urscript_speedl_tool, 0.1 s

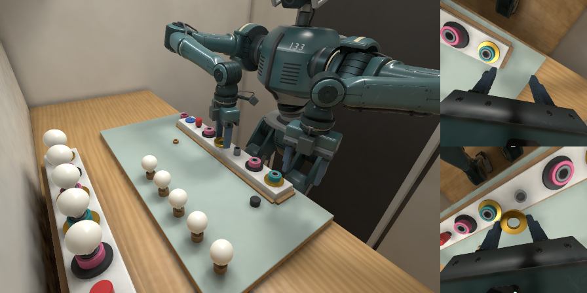R 28 364 639, -1 100 1, 37 1 -93, 53. L 217 338 447, 0 100 0, 79 0 -61, 70. Base. Camera 1287, 3 52 85, 100 -5 0

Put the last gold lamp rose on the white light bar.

speedl(in_tool([0.119, 0.061, 0.016, 0.00, 0.00, 0.00]), a=5) # right
rq_move(155) # right
speedl(in_tool([0.000, 0.000, 0.000, 0.00, 0.00, 0.00]), a=5) # left
rq_move(93) # left
set_base([0.000, 0.000, 0.00])
